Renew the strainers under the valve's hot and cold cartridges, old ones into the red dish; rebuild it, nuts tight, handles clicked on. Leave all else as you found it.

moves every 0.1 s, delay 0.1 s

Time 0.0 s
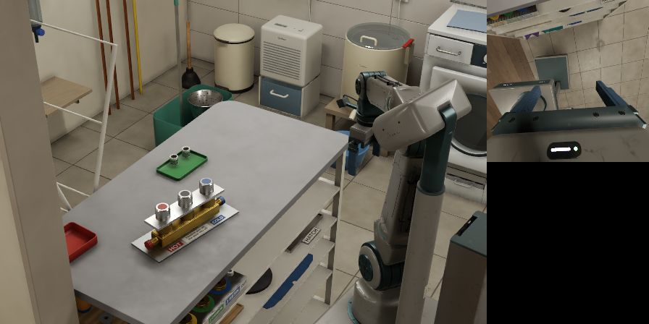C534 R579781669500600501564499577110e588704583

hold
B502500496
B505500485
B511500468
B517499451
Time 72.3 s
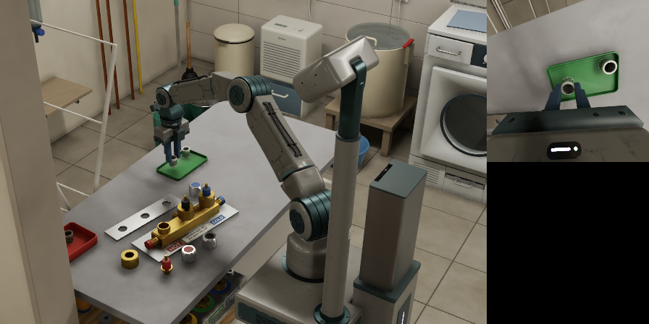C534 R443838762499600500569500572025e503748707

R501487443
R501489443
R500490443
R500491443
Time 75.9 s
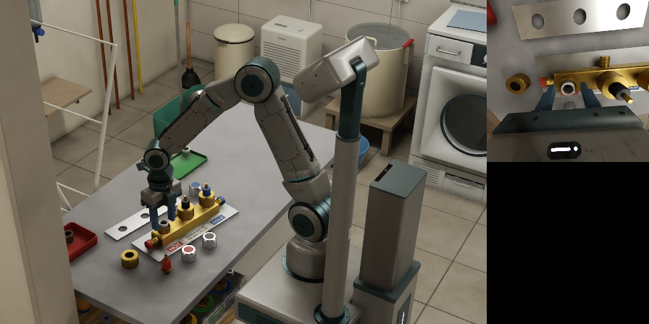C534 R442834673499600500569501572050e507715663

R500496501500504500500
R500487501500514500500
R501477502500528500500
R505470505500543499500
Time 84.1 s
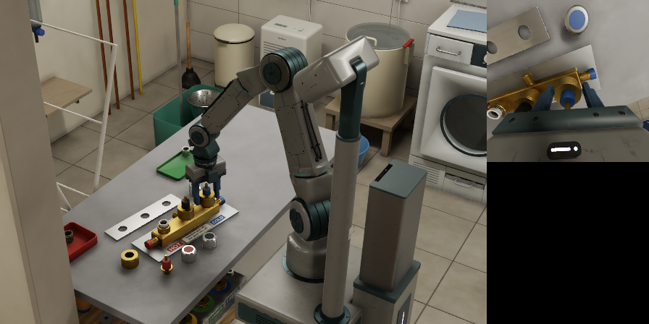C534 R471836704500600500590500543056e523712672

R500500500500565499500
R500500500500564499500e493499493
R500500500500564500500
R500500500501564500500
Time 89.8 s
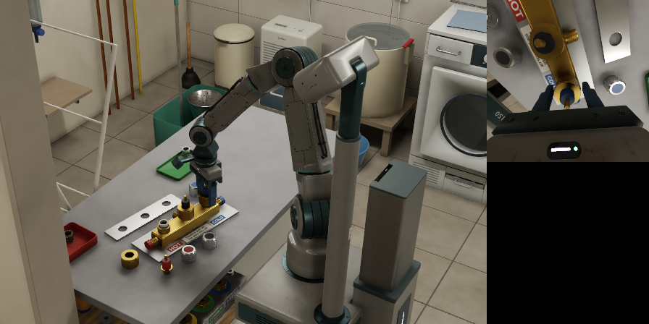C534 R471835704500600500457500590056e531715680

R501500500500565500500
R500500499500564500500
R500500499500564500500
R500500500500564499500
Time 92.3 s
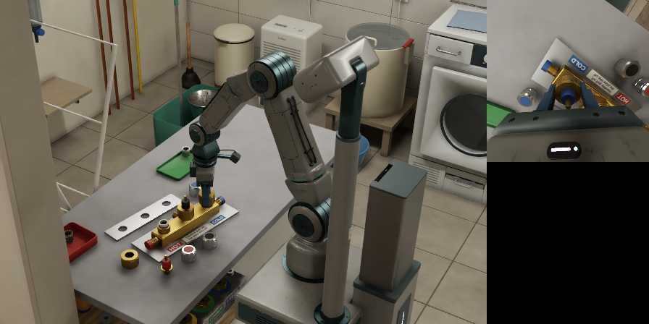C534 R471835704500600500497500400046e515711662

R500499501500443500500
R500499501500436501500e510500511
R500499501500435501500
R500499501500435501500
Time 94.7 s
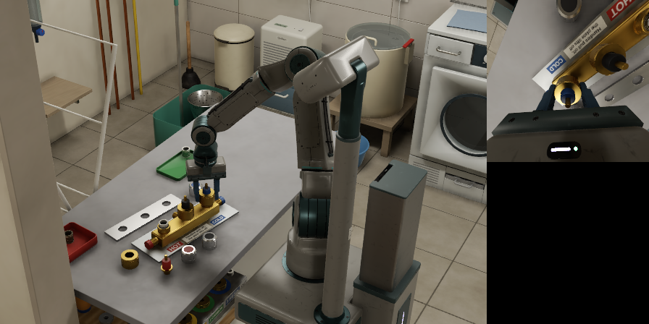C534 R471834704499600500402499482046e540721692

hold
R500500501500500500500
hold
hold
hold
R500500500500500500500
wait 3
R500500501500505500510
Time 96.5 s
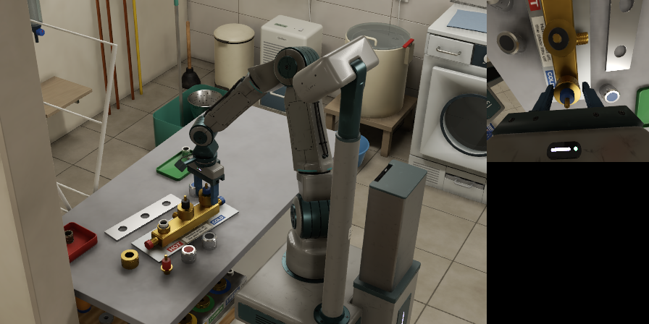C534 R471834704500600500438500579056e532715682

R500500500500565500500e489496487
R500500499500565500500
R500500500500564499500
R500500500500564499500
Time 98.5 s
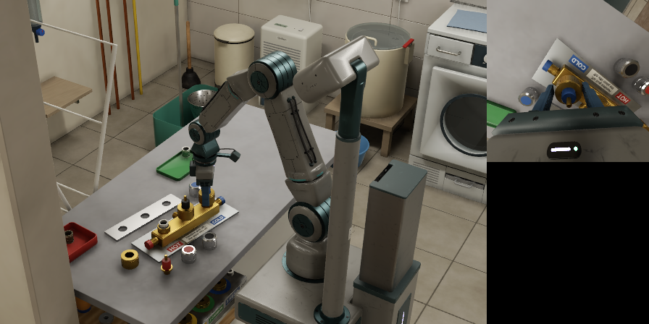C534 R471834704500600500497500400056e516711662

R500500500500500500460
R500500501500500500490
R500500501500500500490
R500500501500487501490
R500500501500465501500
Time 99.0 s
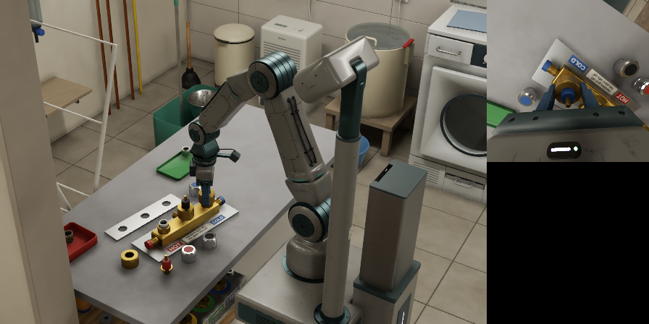C534 R471834704500600500497500400047e515711662

R500500501500447501500
R500500501500440501500e509500510
R500500501500439501500
R500500501500439501500
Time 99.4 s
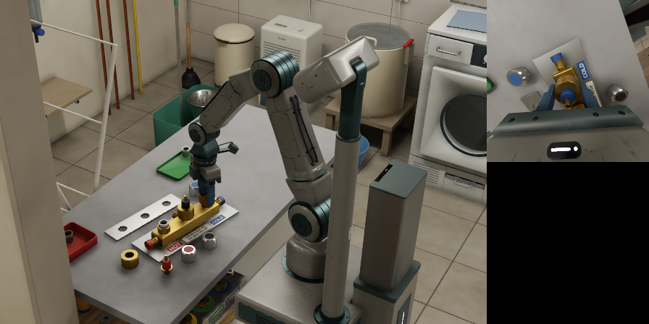C534 R471834704500600500555500417047e518711664

R500500502500439501500
R500500502500439501500
R500500502500439501500e509502512
R499500502499439501500
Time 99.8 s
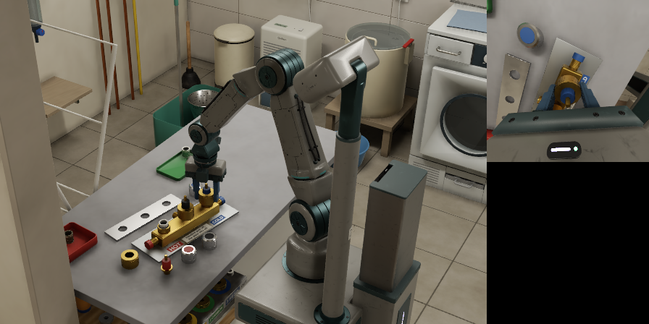C534 R471834703500600500599500485047e521711667

R499500502499439501500
R499500502500439501500
R499500502500439501500
R499500502499438501500
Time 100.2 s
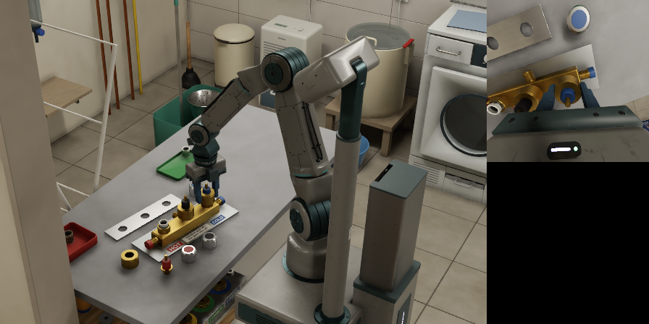C534 R471834703500600500577500564046e524712671

R499500502499438501500e511504515
R499500502499439501500
R499500502499439500500
R499500502499439500500
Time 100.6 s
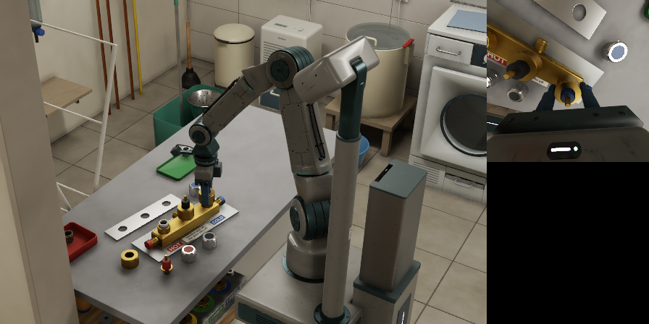C534 R471834704500600501503499600046e528713675

R499500501499439500500e514507519
R499500501498439500500
R499500501498439500500
R500500501499439499500
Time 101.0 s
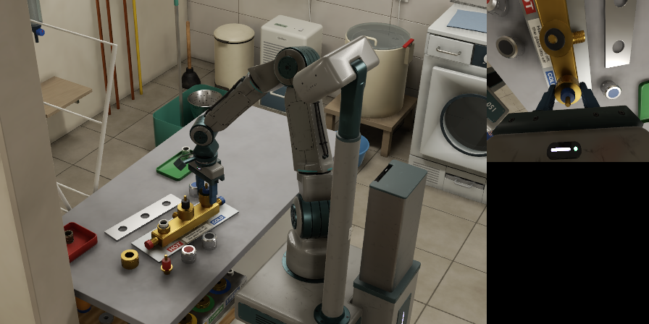C534 R471834704500600501428499569046e533715682

R500499501500452500500
R500498501500474500500
R500497500
hold
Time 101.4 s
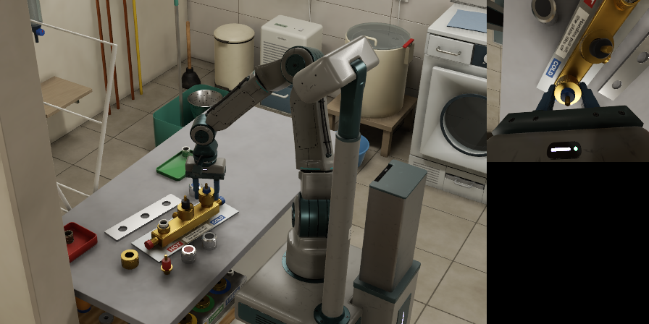C534 R471834704500600500401500513046e537718688

hold
hold
R500490500500509500500
R500480500500519500500
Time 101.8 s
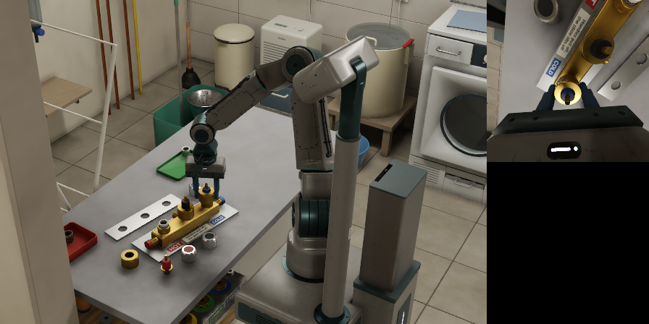C534 R471833704500600500401500511046e537718687

R500467500500532500500
R500462500500540500500
R501463501500544500500
R505471504500545500500
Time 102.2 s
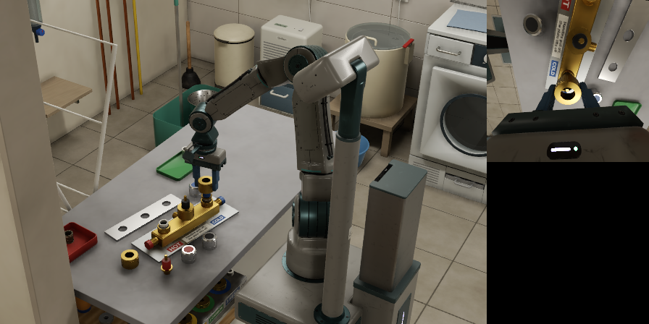C534 R471822704500600500412500548046e538712677

R514486514500546500500e503493483
R524501523500546499500
R531516530500545499500
R532525532500545500500
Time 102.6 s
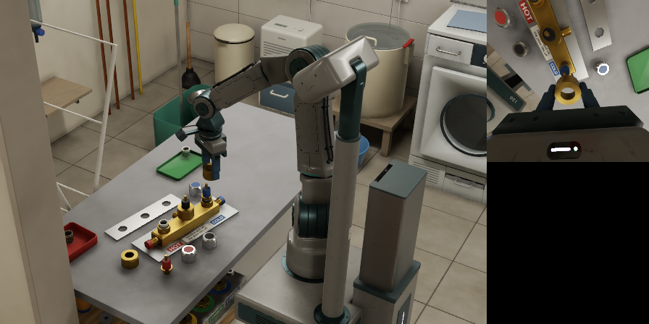C534 R476815709500600500458500591046e539709668

R531534530501545500500
R528538528501545500500
R523542522500545500500
R517542517500544500500
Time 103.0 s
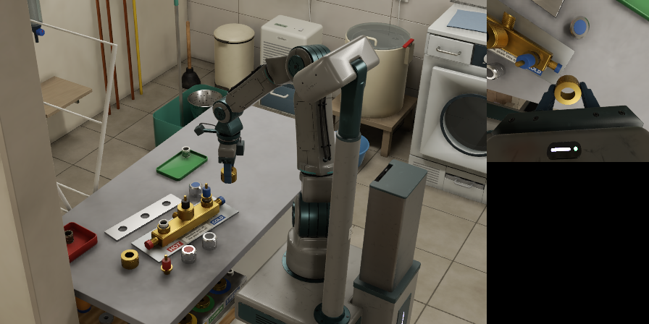C534 R489828721500600500520500598046e539711676

R511538511500537499500
R506532506501527499500
R502524502501515500500
R501516500
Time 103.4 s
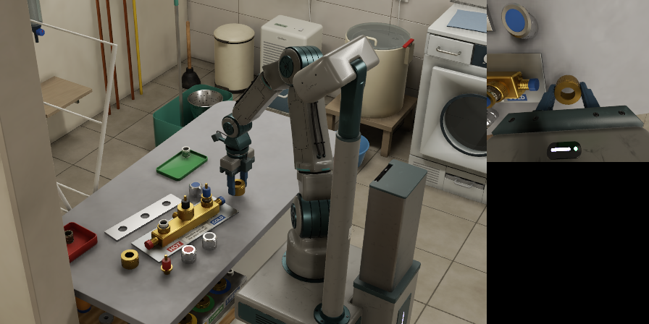C534 R494844726500600500566500575046e534717686

R500508500
hold
hold
hold
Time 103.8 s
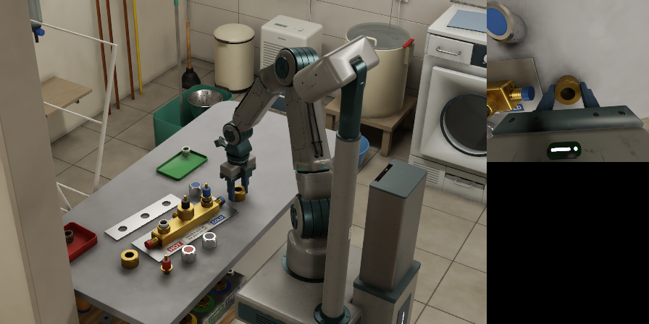C534 R495848726500600500570500572046e533719688

hold
R500500499500500500514
hold
hold
hold
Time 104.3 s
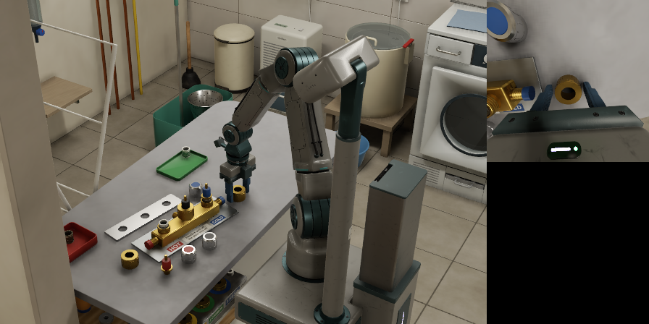C534 R495848726500600500570500572060e532719688

R500494501
R500482500
R499468499e513488481
R498458497e514484473
R493455493
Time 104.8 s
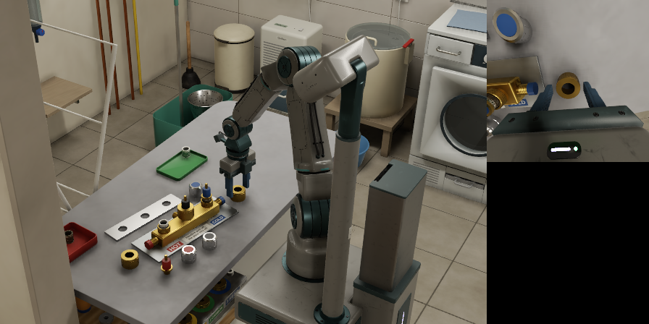C534 R494842726500600500570500572060e535716684

R486455486
R477460479
R471466472
R466474467
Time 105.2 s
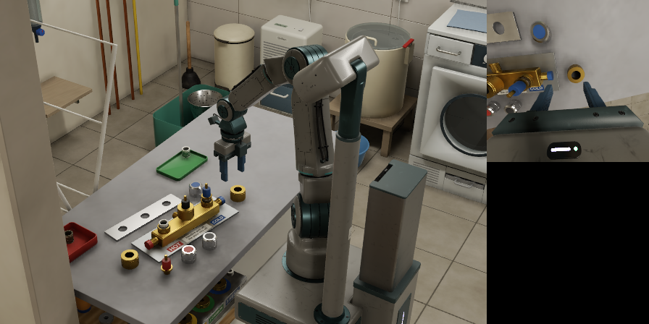C534 R489824721500600501570500572060e537710670

R464482464
R467492467
R475501476
R485505485
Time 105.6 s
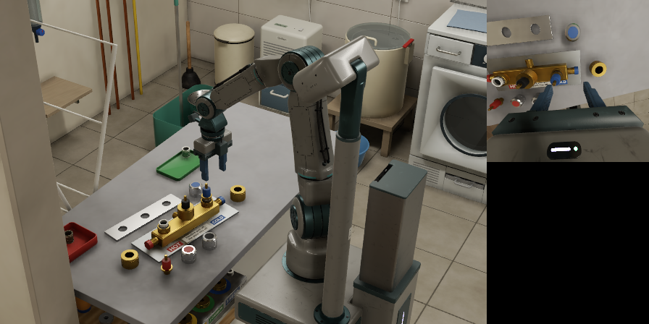C534 R475816708500600501570500572060e533707663

R493504494
hold
hold
hold
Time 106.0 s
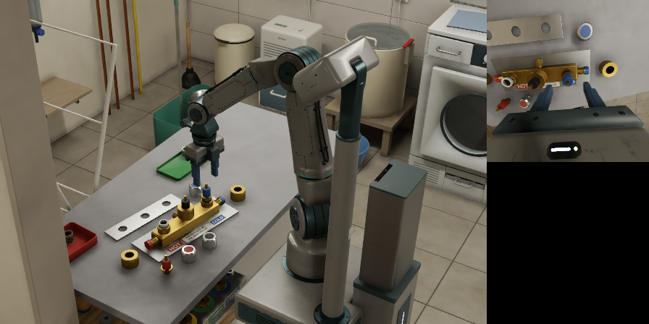C534 R471817704500600500570500572060e532708663

hold
R500509500500500500482
R500519499
R500525499
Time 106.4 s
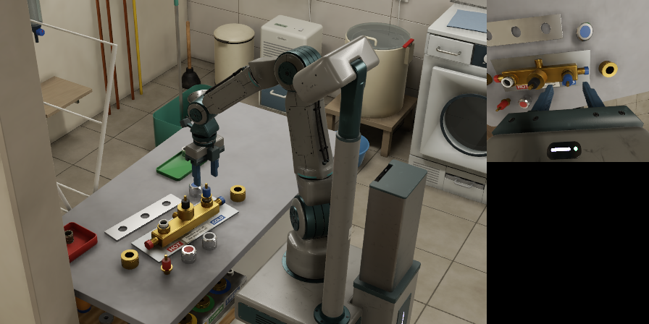C534 R471817704500600500570500572058e531708664

R500524500
R501520500
R501515501
R500508500
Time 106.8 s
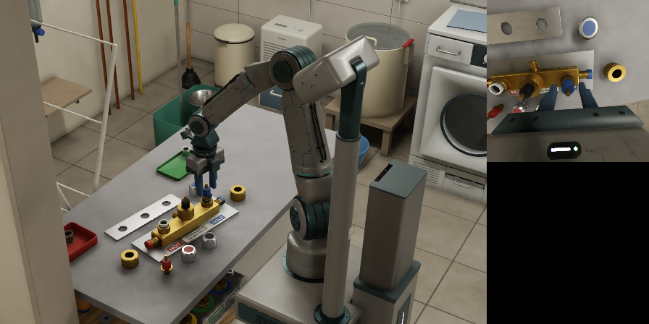C534 R471828704500600500570500572042e529711670

hold
hold
hold
R500499500500500500460
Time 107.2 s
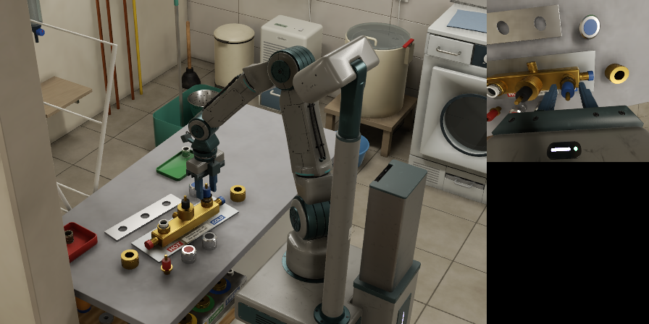C534 R471830704500600500570500572042e528711671

R500499500500500500460
R500500500500500500477
hold
R500494500
R500484500
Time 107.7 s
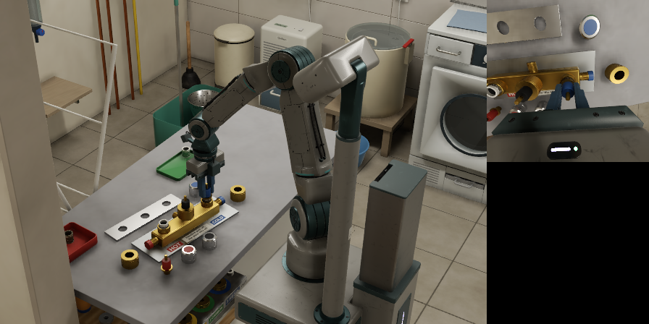C534 R471830704500600500570500572022e528711671

R503478501
R508479502
R519489505
R534504508
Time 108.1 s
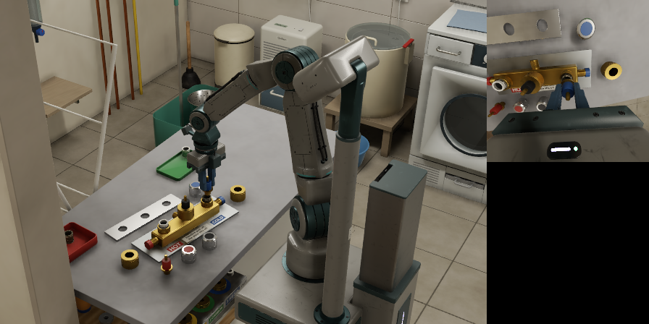C534 R472823704500600500570500572022e531709666

R546517510
R551524512e515500504
R551527512
R548528512
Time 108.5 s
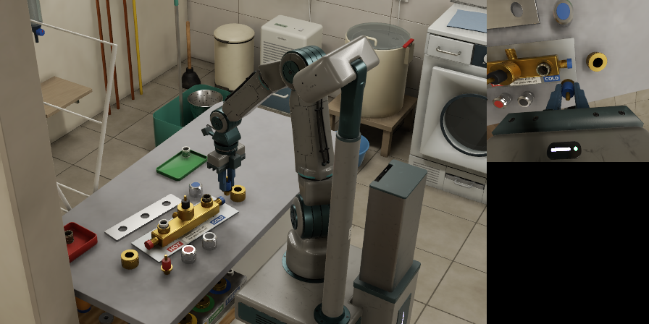C534 R489827708500600500570500572022e536708664

R542527510
R533525508
R523522505
R511518502
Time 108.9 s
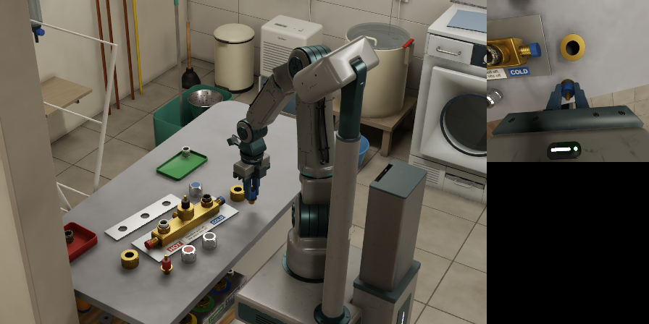C534 R506838712500600500570500572022e540709670

R504513500
hold
hold
R500501501500500500520
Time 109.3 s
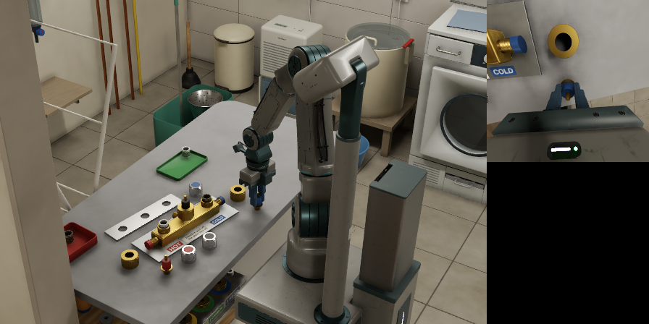C534 R509844712500600500569500572022e540711674

hold
hold
hold
hold
R499500500
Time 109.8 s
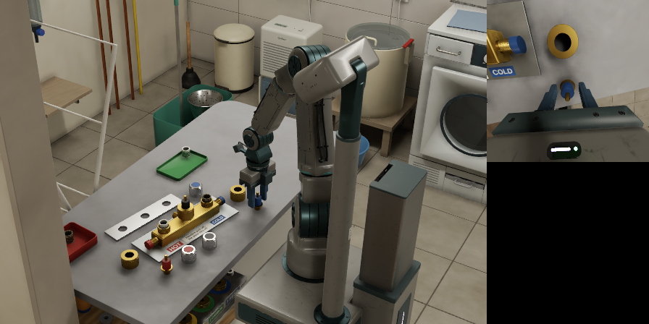C534 R509844712500600500569500572042e540711675

R499497499
R500487500
R500475500
R497468499
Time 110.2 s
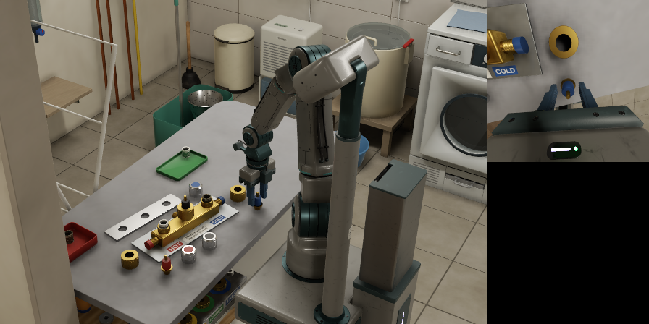C534 R509841712500600500569500572042e540710673

R492467497
R477472494
R463479492
R450487489
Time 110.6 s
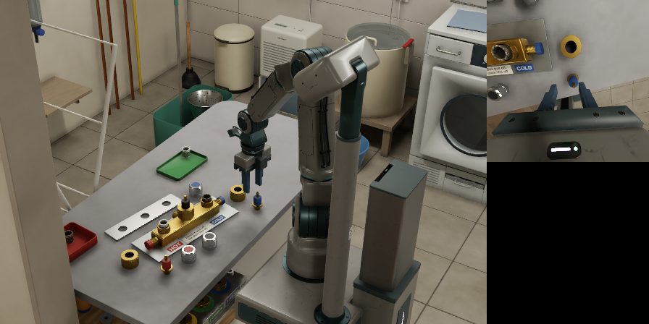C534 R503828711500600501569500572042e540707661

R446492488
R445497487
R448502488
R458507490
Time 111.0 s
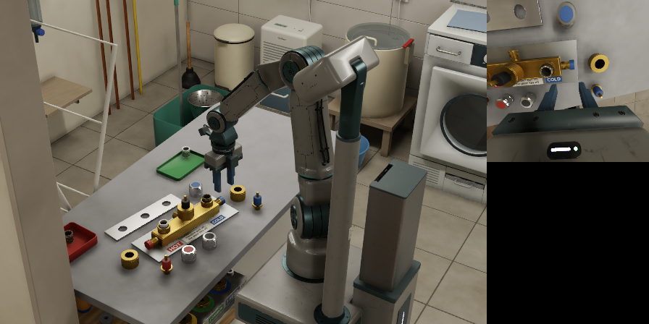C534 R481826706500600500570500572042e535708664

R471509493
R486506497
R495503499
hold
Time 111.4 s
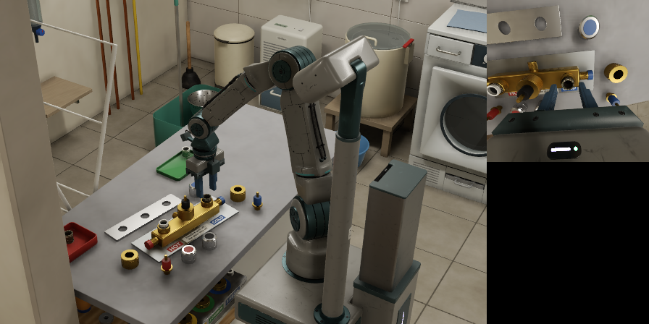C534 R471829704500600500570500572042e528711671

hold
R501506500
R501512500
R500514500
R500511499e498505510
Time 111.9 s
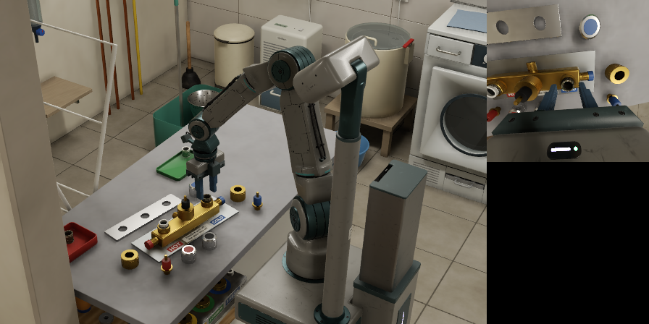C534 R471831704500600500570500572042e528712672

hold
R501502500
hold
hold
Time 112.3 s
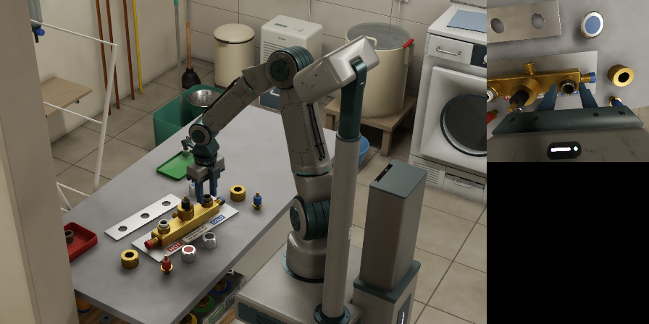C534 R471834703500600500570500572042e527713675

R500500500500500500480
hold
hold
hold
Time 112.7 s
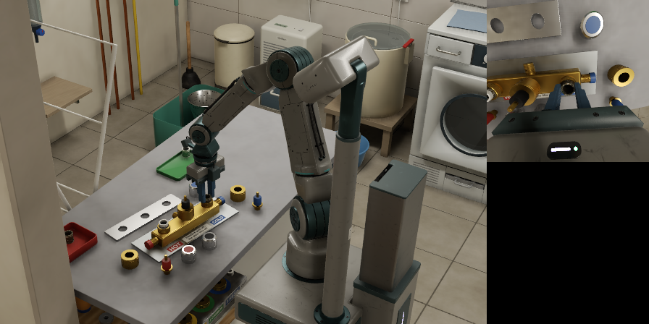C534 R471834703500600500570500572026e527713675

R500495500
R500485500500500500496
R497475499
R493467497
R482468492
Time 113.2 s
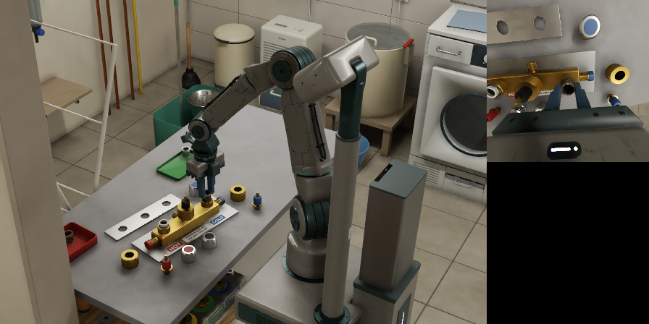C534 R471829703500600500570500572026e529711671

R467474486
R455483481
R449491479
R448497478
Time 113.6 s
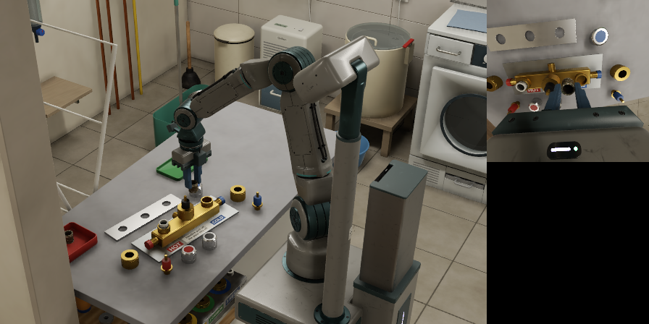C534 R459818699500600500570500572026e526710668

R447501477
R447503477
R447505477500499500500
R448507478e461523510
